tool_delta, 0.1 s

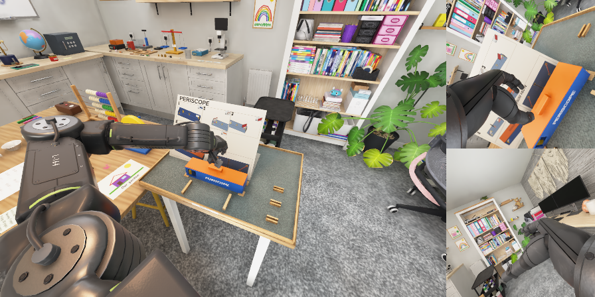R 528 227 -29, -19 15 97, 92 -31 23, 81, tips 13 -10 103, 18 89 104, 3 90 105, -11 90 102, -24 88 86. L -26 424 473, -17 96 25, -63 9 -77, 50, tips 12 -8 104, 20 -71 105, 5 -71 105, -9 -34 54, -18 -33 49. Base. Head 40 39. Camera 593, 0 63 77, 100 0 0

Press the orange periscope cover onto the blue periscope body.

R500500500500500500500 L502507475508500513501t500499500i500500500m500500500r500500501l500500500 E499500
